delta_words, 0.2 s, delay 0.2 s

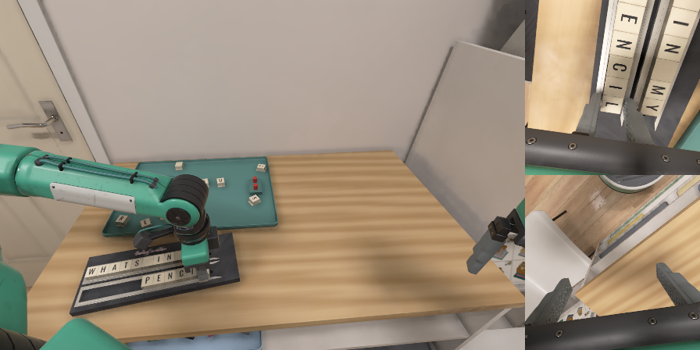R 361 326 187, 0 100 0, -91 0 42, 110. L -135 516 327, 0 100 0, -22 0 98, 30. Base. Head 25 38. Camera 556, 0 61 79, 100 0 0

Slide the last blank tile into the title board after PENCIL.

R right 0 tipaway 0 L left 9 up 32 away 19 ccw 4 B500500500 E499500
